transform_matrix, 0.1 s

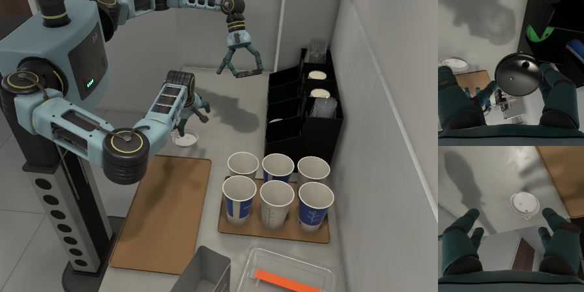R 373 75 130, -1 47 -88, -62 -69 -36, 100, tips 19 -58 131, 19 58 131, -19 58 131, -19 -58 131. L 525 283 199, 25 -51 -82, 97 8 25, 112, tips 17 54 133, 19 -92 115, -19 -30 132, -19 61 131. Base. Camera 591 -845 855, -10 74 -67, 99 13 0
right matrix: 0.782 -0.624 -0.005 0.373 -0.550 -0.693 0.466 0.075 -0.294 -0.361 -0.885 0.130; gripper: 0.100; thumb: 0.019 -0.058 0.131; index: 0.019 0.058 0.131; middle: -0.019 0.058 0.131; ring: -0.019 -0.058 0.131
left matrix: 0.058 0.965 0.254 0.525 0.856 0.082 -0.510 0.283 -0.513 0.247 -0.822 0.199; gripper: 0.112; thumb: 0.017 0.054 0.133; index: 0.019 -0.092 0.115; middle: -0.019 -0.030 0.132; ring: -0.019 0.061 0.131
base: 0.000 0.000 0.000

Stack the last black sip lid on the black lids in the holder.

right matrix: 0.708 -0.706 0.000 0.360 -0.676 -0.678 0.290 0.089 -0.204 -0.205 -0.957 0.114; gripper: 0.101; index: 0.019 0.059 0.130
left matrix: 0.044 0.958 0.284 0.542 0.947 0.050 -0.318 0.319 -0.318 0.283 -0.905 0.193; thumb: 0.016 0.050 0.133; middle: -0.019 -0.019 0.130; ring: -0.019 0.056 0.132
